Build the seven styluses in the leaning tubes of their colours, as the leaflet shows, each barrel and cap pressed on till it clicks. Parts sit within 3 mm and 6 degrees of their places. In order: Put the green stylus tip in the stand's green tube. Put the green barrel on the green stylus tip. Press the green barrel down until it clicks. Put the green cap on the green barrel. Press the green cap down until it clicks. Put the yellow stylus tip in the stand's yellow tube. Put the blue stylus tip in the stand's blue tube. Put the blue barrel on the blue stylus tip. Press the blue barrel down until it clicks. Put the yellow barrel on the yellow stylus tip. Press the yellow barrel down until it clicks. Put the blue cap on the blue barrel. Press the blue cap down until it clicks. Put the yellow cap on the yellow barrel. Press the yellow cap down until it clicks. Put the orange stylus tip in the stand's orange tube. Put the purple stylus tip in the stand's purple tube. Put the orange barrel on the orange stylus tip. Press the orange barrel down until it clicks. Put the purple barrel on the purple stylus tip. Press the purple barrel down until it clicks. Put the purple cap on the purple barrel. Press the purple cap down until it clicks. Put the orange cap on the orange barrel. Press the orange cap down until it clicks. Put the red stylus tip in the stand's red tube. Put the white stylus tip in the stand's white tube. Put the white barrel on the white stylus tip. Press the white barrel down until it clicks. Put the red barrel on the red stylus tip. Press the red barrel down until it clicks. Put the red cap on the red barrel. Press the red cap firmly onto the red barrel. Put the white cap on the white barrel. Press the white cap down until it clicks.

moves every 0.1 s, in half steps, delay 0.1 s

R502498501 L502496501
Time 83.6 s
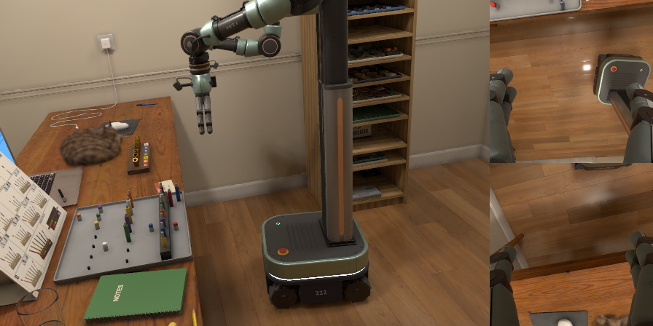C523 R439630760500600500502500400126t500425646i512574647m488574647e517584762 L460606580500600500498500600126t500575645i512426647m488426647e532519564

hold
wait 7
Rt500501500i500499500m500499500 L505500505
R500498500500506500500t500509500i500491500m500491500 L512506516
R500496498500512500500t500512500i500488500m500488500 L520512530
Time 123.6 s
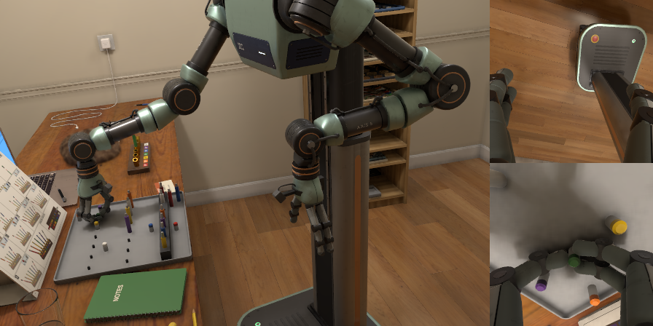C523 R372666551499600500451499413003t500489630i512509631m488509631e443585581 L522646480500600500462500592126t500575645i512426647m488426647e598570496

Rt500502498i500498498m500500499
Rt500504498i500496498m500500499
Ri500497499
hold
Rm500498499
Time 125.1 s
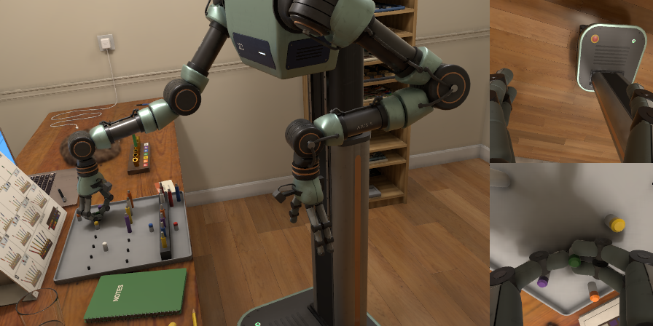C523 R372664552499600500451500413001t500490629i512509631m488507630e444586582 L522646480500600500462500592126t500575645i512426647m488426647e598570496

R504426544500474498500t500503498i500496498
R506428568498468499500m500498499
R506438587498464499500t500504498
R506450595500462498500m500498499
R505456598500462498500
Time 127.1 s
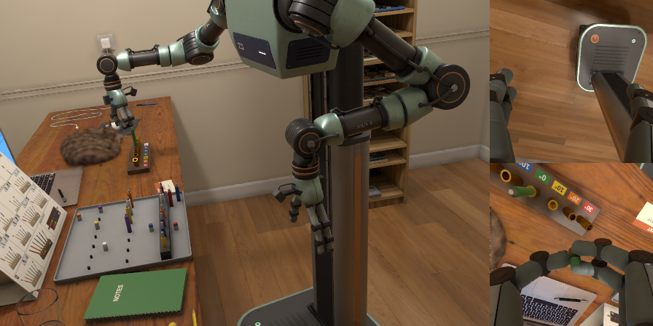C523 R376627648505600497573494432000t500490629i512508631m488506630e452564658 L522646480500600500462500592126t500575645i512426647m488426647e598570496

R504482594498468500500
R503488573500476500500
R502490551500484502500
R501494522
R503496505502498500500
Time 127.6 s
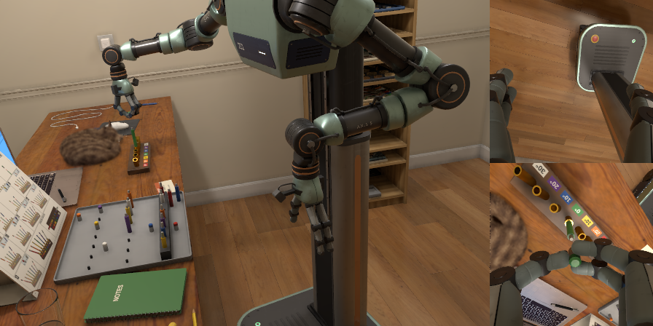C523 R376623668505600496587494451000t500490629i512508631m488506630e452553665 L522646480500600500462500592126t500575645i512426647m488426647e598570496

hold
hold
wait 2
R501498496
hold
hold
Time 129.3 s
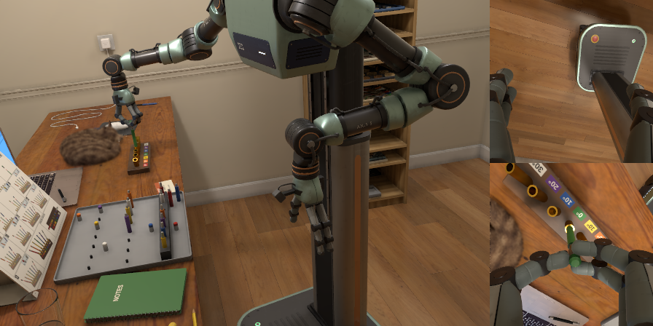C523 R376633667507600500587494451000t500490629i512508631m488506630e451561660 L522646480500600500462500592126t500575645i512426647m488426647e597570496

R501506498
R501504498
hold
hold
R502500500
R502504500m500499499
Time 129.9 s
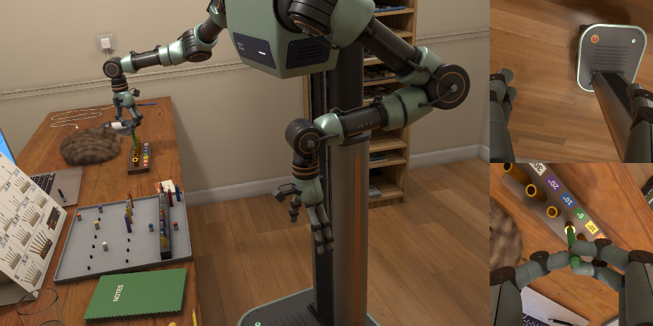C523 R376634667506600500587494451000t500490629i512508631m488506630e450562659 L522646480500600500462500592126t500575645i512426647m488426647e597570496

R502506500t500499500i500500499m500502500
R502506500t500494501i500505499m500507500
R501512498500500502500t500491502i500509500m500511501
R501518498499500504500t500491502i500510501m500511501
R504526499500500508500t500495500
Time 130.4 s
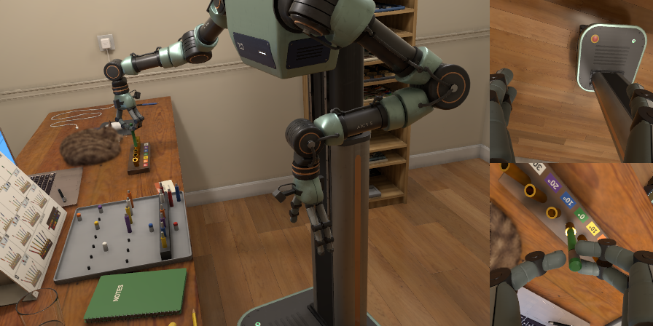C523 R376637667505600500587495451012t500484630i512514630m488514630e450563658 L522646480500600500462500592126t500575645i512426647m488426647e597570496

R506534499500500508500i500503500m500503500
R505542497499500506500
R505546497
R503540497501500504500
R501530498
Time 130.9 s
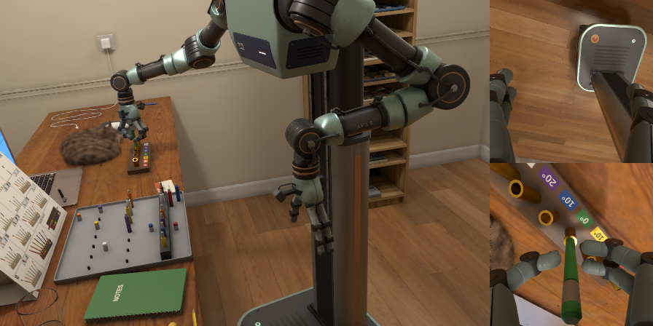C523 R377648666501600499587499451020t500481630i512518631m488518631e452567657 L522646480500600500462500592126t500575645i512426647m488426647e597570496

R502526500
R502522501
R502518501
R504522499
R504526499500500498500
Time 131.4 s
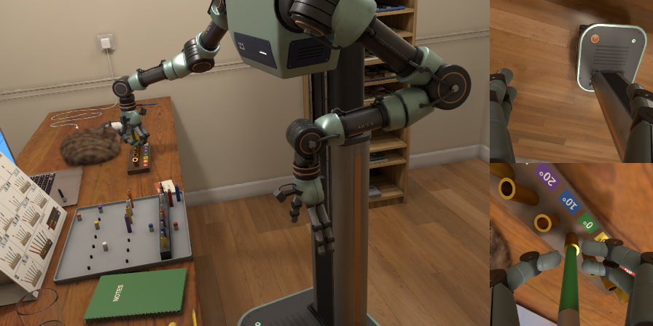C523 R377653667499600500587501451020t500481630i512518631m488518631e451570653 L522646480500600500462500592126t500575645i512426647m488426647e597570496

R504528501
hold
hold
R506516501
R509506502
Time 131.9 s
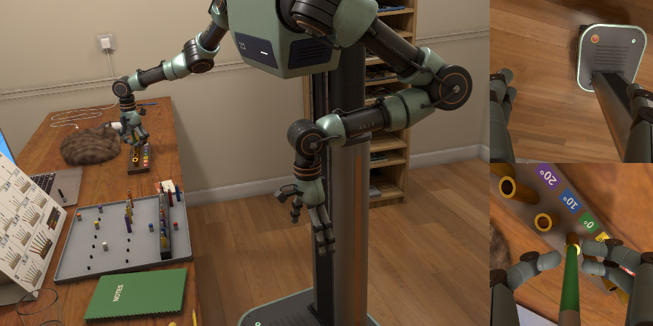C523 R377653667499600500587501451020t500481630i512518631m488518631e451570652 L522646479500600500462500592126t500575645i512426647m488426647e597570496

R507500503
R504496501
R503492497
R503486497
R502472500
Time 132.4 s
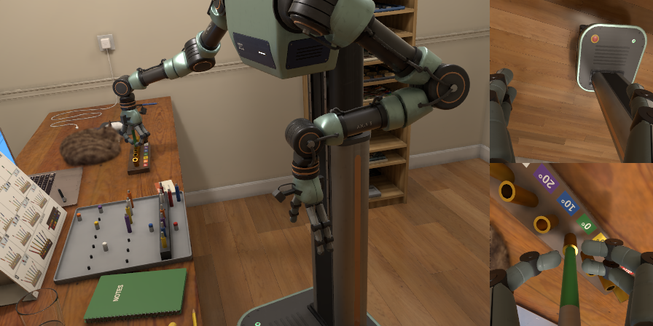C523 R378652667500600500587500451020t500481630i512518631m488518631e452569655 L522646480500600500462500592126t500575645i512426647m488426647e597570496

R502458500
R501434498
R502414500
R502410500
R502422491
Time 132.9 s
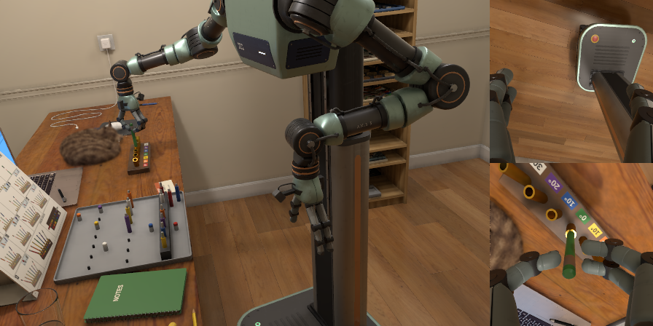C523 R378636667499600500587500451020t500481630i512518631m488518631e455560663 L522646480500600500462500592126t500575645i512426647m488426647e597570496

R500442467500502498500
R500468440500504498500
R498486414500506498500
R497496400500508498500t500502500
R499504391500508500500t500504499i500498499m500498499
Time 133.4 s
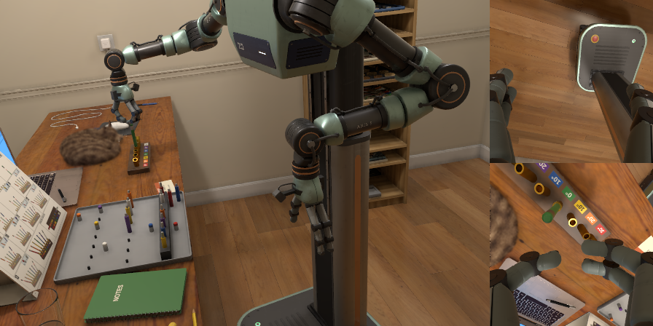C523 R377626653501600500585499448020t500481630i512518631m488518631e455554666 L522646480500600500462500592126t500575645i512426647m488426647e598570496

R500508389500508500500t500502500i500498500m500498500
R500512395500510498500t500502499m500498499
R502514395500510498500t500503499i500498499m500498499
R502514395500508500500t500504498i500497499m500497499
R503516390500508500500t500499501i500500501m500500501
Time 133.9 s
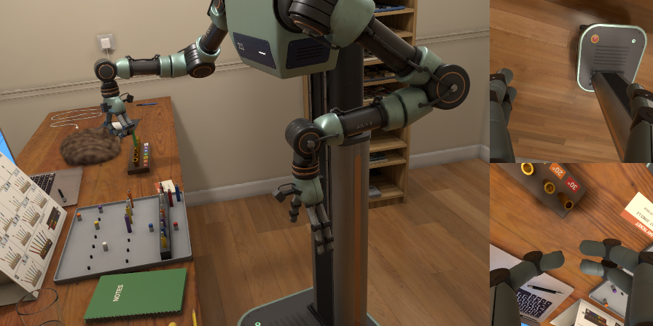C523 R377629624502600500580498441014t500485628i512516630m488516630e452573650 L522646480500600500462500592126t500575645i512426647m488426647e597570496

R503518392500510500500i500500501
R502518395502510500500i500501501m500501501
R502518395502510500500
R504518394500510500500
R506520394500510500500
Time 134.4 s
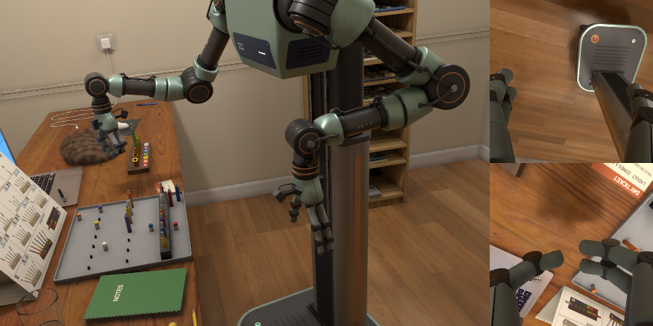C523 R378634595502600500575498434015t500483630i512516631m488516631e450588625 L522646480500600500462500592126t500575645i512426647m488426647e597570496

R504518396500510502500
R504518394500508502500
R504518396500508502500
R504518394499510502500
R504516396499510502500
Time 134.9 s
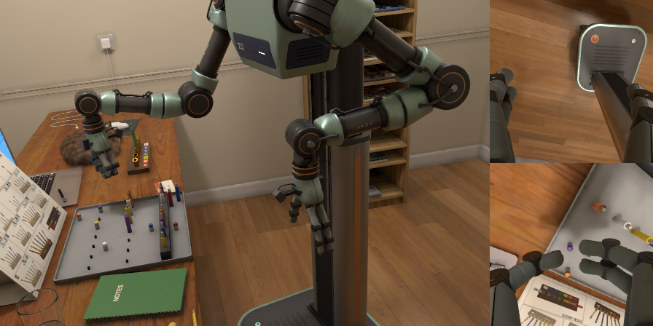C523 R378640567501600500569499427015t500483630i512516631m488516631e451593597 L522646480500600500462500592126t500575645i512426647m488426647e597570496

R504516394500508502500
R504514394500508502500
R503512401499508502500
R503510409499506502500
R502506430498504500500
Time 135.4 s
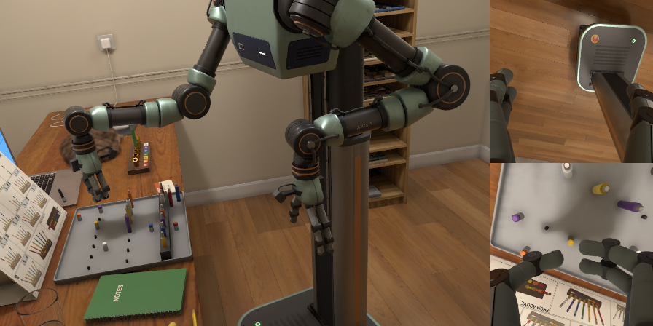C523 R379644538500600500563500422015t500483630i512516631m488516631e450588575 L522646480500600500462500592126t500575645i512426647m488426647e597570496

R502502454498504500500
R501500479
hold
hold
R503498503500500500500
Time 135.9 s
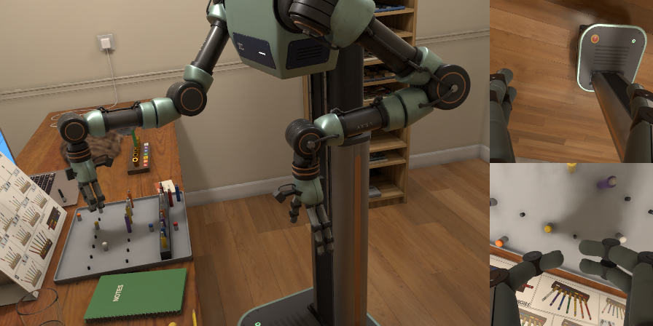C523 R379645530500600499561500421015t500483630i512516631m488516631e449584568 L522646480500600500462500592126t500575645i512426647m488426647e598570496

hold
B497500504
B489499515
B478498531
R507494503 B467497547
B459496559
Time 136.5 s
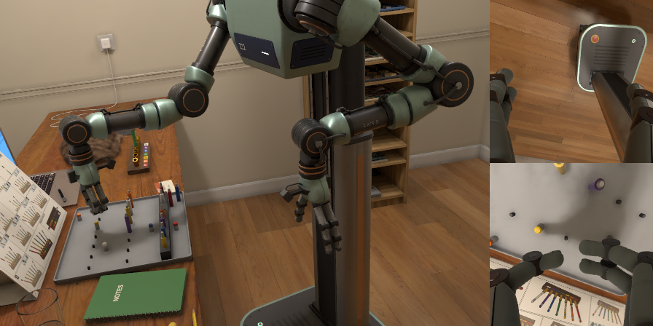C523 R383645525500600500565500424015t500483630i512516631m488516631e453584567 L528646481501600500458500591126t500575645i512426647m488426647e604570502

B454495566
B452495568
B452495569
B458496561
B465496552
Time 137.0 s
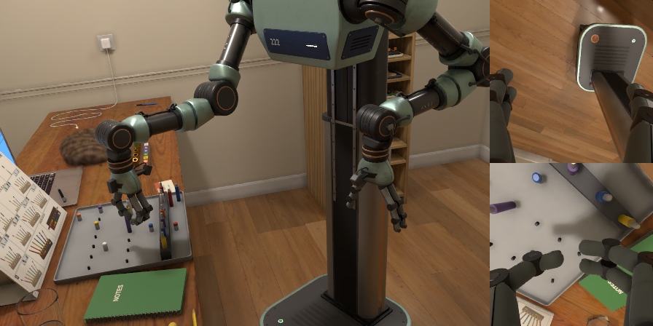C523 R416644505500600500581500441015t500483630i512516631m488516631e472584561 L567646497500600500437500578126t500575645i512426647m488426647e635570534

B475497537
B485499523
hold
hold
hold
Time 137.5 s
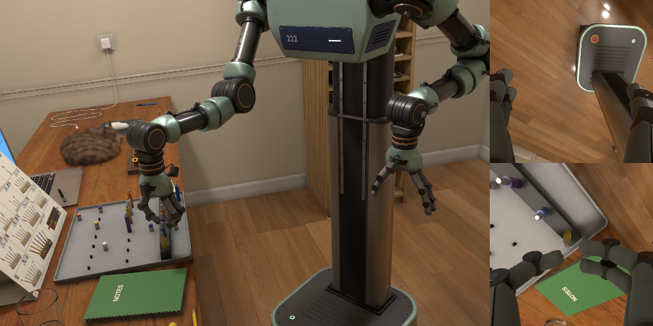C523 R433644498500600499588500452015t500483630i512516631m488516631e482584560 L584646508499600500428500570126t500575645i512426647m488426647e647570553

hold
hold
hold
hold
hold
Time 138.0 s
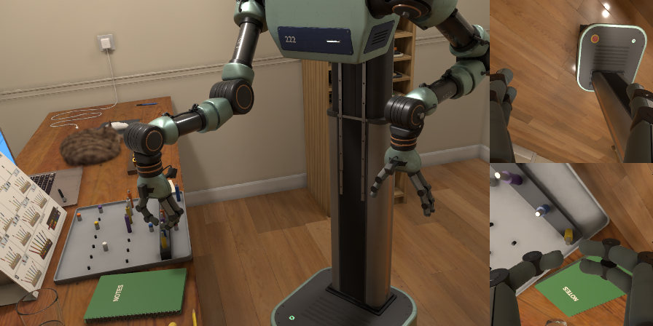C523 R432645497500600500587500451015t500483630i512516631m488516631e481584560 L583646508500600500428500570126t500575645i512426647m488426647e646570553

hold
hold
R496510507
R493524512
R495540512
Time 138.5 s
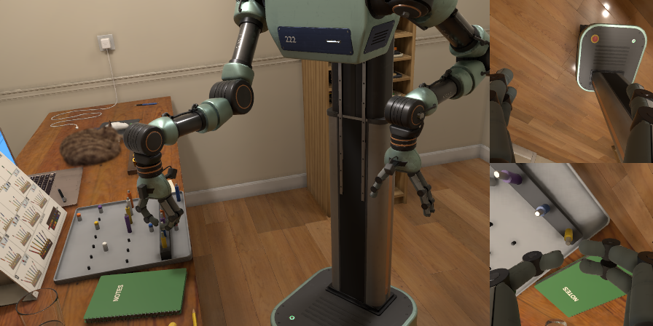C523 R432646497500600500587500451015t500483630i512516631m488516631e481584560 L583646507500600500428500570126t500575645i512426647m488426647e646570553

R497548507
R499542502
R500532500
R500516500
R500504502
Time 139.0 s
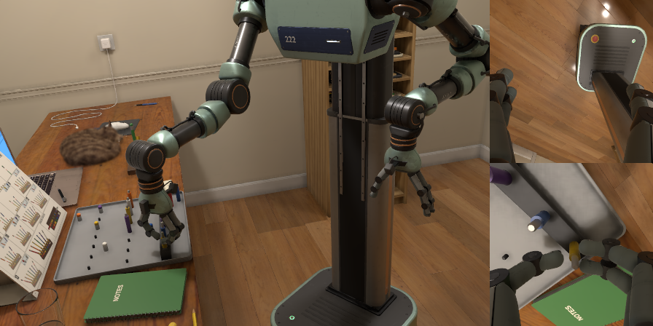C523 R431657498500600500587500452015t500483630i512516631m488516631e479583561 L583646507500600500428500570126t500575645i512426647m488426647e646570553

hold
Rt500505500i500496500m500496500
Rt500506500i500495500m500495500
Ri500495500m500495500
Rt500504500i500495500m500495500
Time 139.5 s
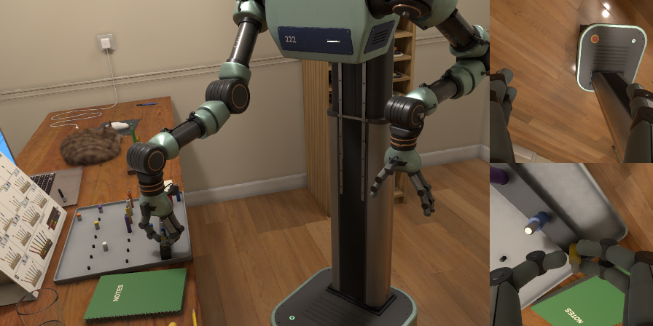C523 R431658498500600500587500451008t500488630i512512631m488513631e478583561 L583646508500600500428500570126t500575645i512426647m488426647e646570553

R502498501t500503500i500495500m500495500
Rt500503500i500495500m500495500
Rt500498500i500494500m500500499
Rt500501498i500499499m500499499
Rt500503497i500498498m500498498
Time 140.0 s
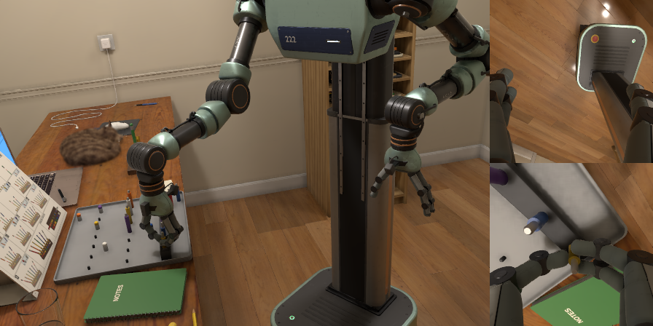C523 R431657498500600500587500451002t500489630i512507632m488509631e479583561 L583646508500600500428500570126t500575645i512426647m488426647e646570553

hold
Ri500499499
Ri500498499m500497499
hold
hold
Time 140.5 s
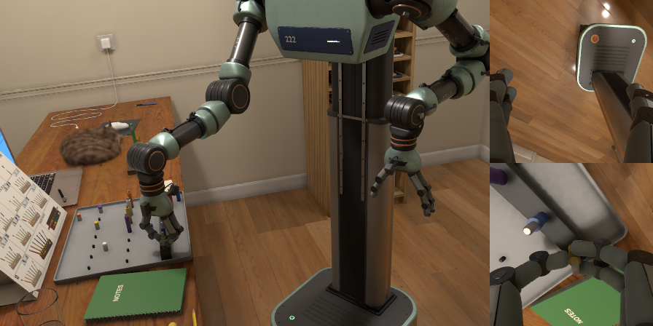C523 R431658498500600500587500451001t500490629i512507631m488508630e479583561 L583646508500600500428500570126t500575645i512426647m488426647e646570553

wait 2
R499498504
Rt500503499
hold
Rm500497499
Rt500504498i500497498
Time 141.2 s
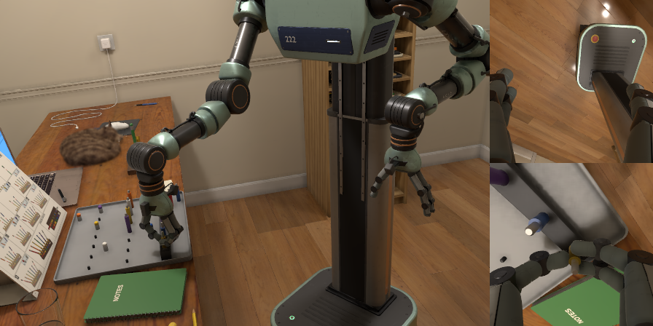C523 R431658499500600500587500452000t500490629i512507631m488508630e479583561 L583646508500600500428500570126t500575645i512426647m488426647e646570553

R500496502
R500482502
R499466502
R494450508
R488442519502498500500m500497498
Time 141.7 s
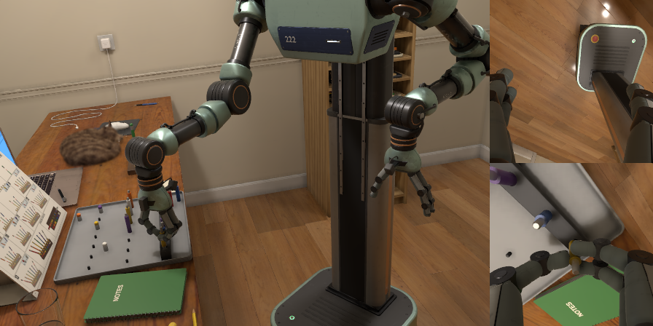C523 R431653499500600499587500451000t500491629i512507630m488508630e479584561 L583646508500600500428500570126t500575645i512426647m488426647e646570553

R472448546
R455462568502496500500t500504498
R447472587504494499500
R447478591504494499500
R450484592502494500500
